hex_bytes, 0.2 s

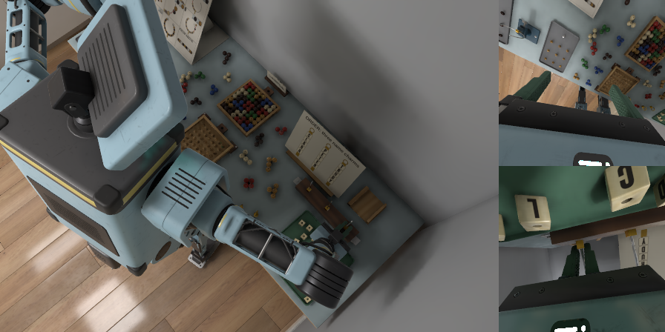R 269 1268 232, 65 50 57, -66 0 75, 11. L -348 1018 755, 0 100 0, 85 0 -53, 110. Base. Camera 1310, -3 94 33, 100 3 0

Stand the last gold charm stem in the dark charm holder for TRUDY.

830806827800800800FFF800800800800800800000800800800
